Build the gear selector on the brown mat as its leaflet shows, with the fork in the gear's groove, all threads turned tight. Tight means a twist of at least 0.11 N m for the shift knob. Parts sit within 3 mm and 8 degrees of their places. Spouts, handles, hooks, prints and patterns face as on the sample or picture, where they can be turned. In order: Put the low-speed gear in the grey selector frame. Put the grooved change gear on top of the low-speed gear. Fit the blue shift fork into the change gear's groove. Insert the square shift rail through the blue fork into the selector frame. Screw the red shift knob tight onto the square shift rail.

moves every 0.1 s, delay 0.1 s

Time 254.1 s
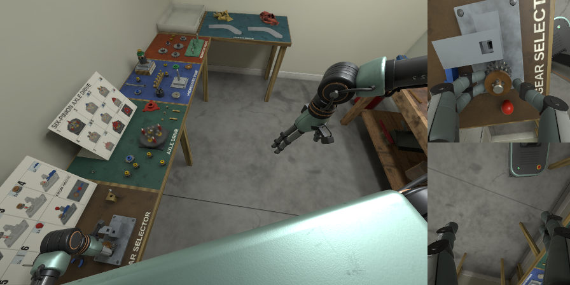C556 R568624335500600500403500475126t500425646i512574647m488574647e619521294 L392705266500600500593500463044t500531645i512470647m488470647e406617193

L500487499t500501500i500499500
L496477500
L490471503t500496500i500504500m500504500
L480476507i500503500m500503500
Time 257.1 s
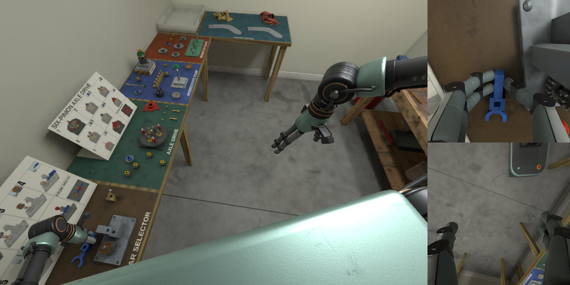C556 R568624335500600500403500475126t500425646i512574647m488574647e619521293 L369717276500600500592500462011t500515646i512487647m488487647e401621213

Lt500483492i500513494m500513494
Lt500473484i500521489m500521489
Lt500471482i500523488m500523488
Lm500524489
L499499499i500523489
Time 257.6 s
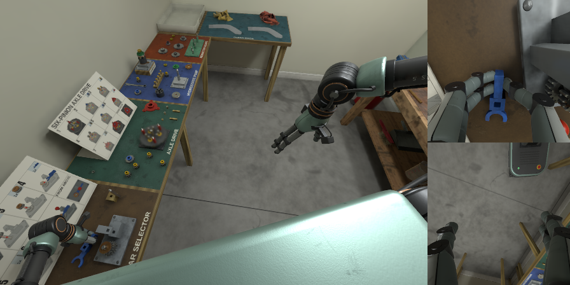C557 R568624335500600500403500475126t500425646i512574647m488574647e620521293 L369717275500600500592500462008t500512645i512488646m488488646e401621213

L499498499
Lt500472484
L500499500
hold
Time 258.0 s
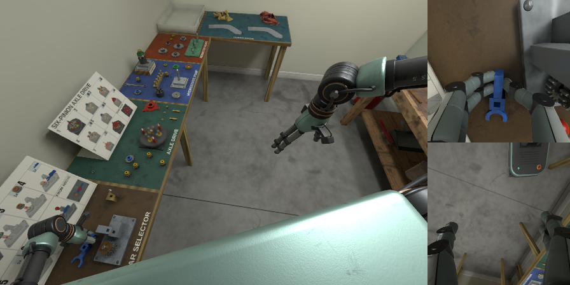C556 R568624335500600500403500475126t500425646i512574647m488574647e620521293 L368717275500600500592500462007t500512644i512488646m488488646e401621213

hold
L500492499
L500485500
L500477503499501500500
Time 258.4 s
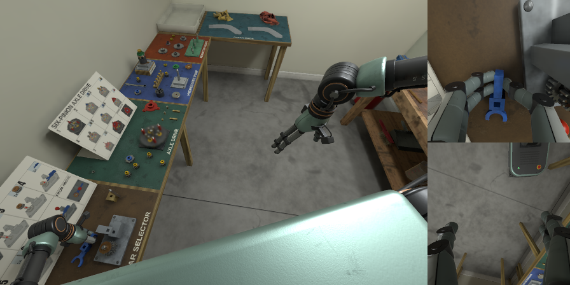C557 R568624335500600500403500475126t500425646i512574647m488574647e620521293 L368715276500600500592500462007t500512644i512488646m488487647e400620211

L501472506499502500500
L503469511
L506471514499500500500
L507474519498499501500
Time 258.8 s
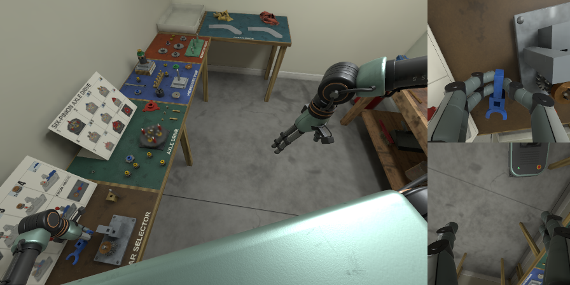C556 R568624335500600500403500475126t500425646i512574647m488574647e620521293 L369704279500600499592500460007t500512644i512488646m488487647e396618210

L509478521498499501500
L512480524498498501500m500525487
L514483523498497501500
L515484524499496501500
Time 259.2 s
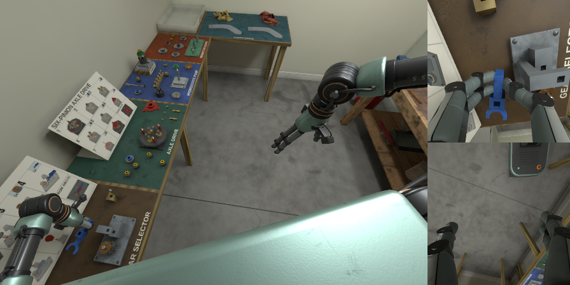C557 R568624335500600500403500475126t500425646i512574647m488574647e620521293 L373695289499600497593500462007t500512644i512488646m488487647e399621218

L515485524499496501500
L515486525498496501500
L516489525498495501500
L518491525499495501500
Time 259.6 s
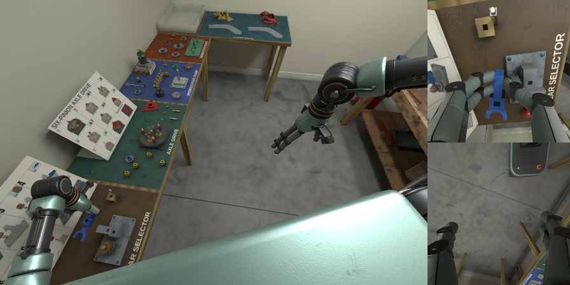C556 R568624335500600500403500475126t500425646i512574647m488574647e620521293 L380689300497600494595501468007t500512644i512488646m488487647e406625229

L519493523499494501500
L520497522499493501500
L522501521499493501500
L522508515500494501500
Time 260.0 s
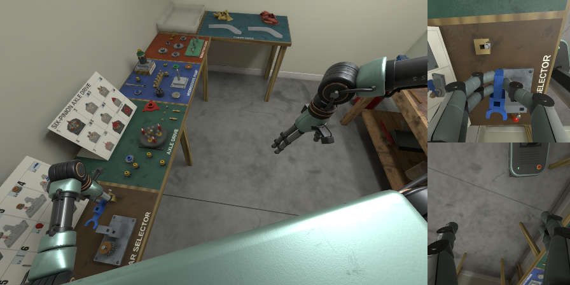C557 R568624335500600500403500475126t500425646i512574647m488574647e620521293 L388688310497600492597502477007t500512644i512488646m488487647e414628239

L522515509501494501500
L519522500502496501500
L515524493502498501500
L511520491
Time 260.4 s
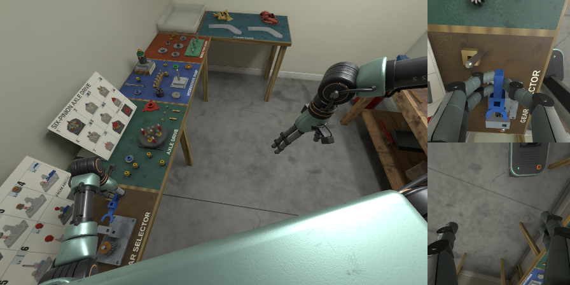C557 R568624335500600500403500475126t500425646i512574647m488574647e620522293 L396696312496600493599503484007t500512644i512488646m488487647e422630239

L508513493501500501500
L503506496
hold
hold
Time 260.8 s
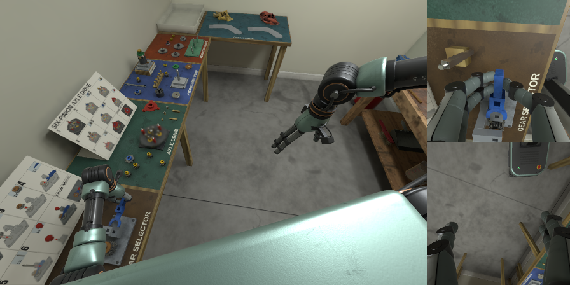C557 R568624335500600500403500475126t500425646i512574647m488574647e620521293 L399701311495600495599504485007t500512644i512488646m488487647e424631238

hold
L499501494
L499504488
L498505478501500501500
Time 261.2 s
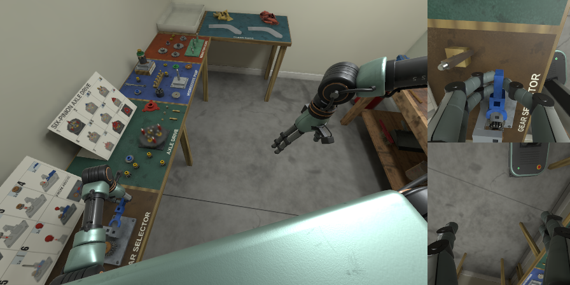C557 R568624335500600500403500475126t500425646i512574647m488574647e620521293 L399702309495600495599504485007t500512644i512488646m488487647e424631236

L496503472
L495501470
L496499475500499500500
L496499479
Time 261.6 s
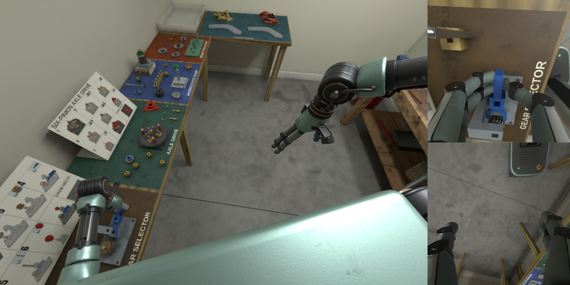C556 R568624335500600500403500475126t500425646i512574647m488574647e620521293 L397703299494600496599506485007t500512644i512488646m488487647e422631225

L497499483
L498499486
L499499487
L499499490
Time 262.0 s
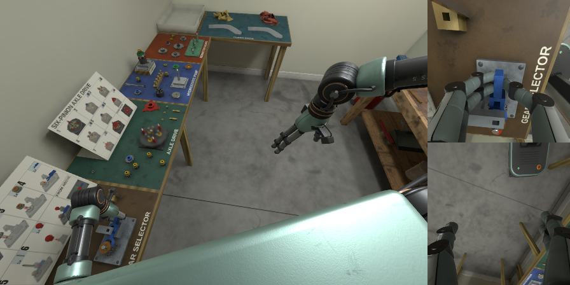C557 R568624335500600500403500475126t500425646i512574647m488574647e619521293 L397703292494600496599505485007t500512644i512488646m488487647e420630218

L499499492
L499499495
hold
hold
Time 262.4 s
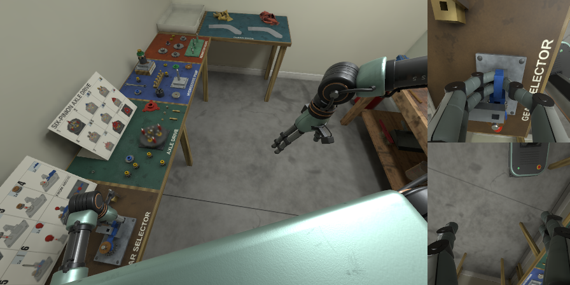C556 R568624335500600500403500475126t500425646i512574647m488574647e619521293 L396703290494600496599506485007t500512644i512488646m488487647e420630217

Lt500473485m500526486
hold
L500498499
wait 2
L500500499t500486493i500512495m500514494
Lt500500499i500501500m500501500
L500500499t500501500i500499500m500499500
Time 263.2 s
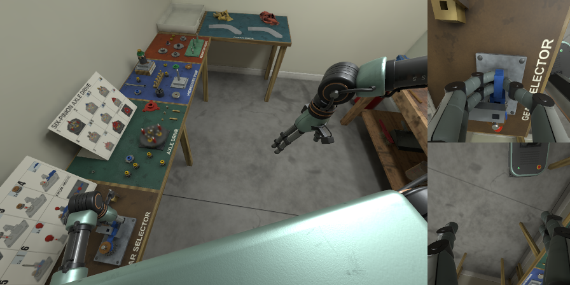C557 R568624335500600500403500475126t500425646i512574647m488574647e619521293 L396704290494600496599506485008t500513645i512488646m488487647e420630217

Lt500502500i500497500m500497500
Lt500503500i500496500m500496500
Lt500505500i500495500m500494500
hold
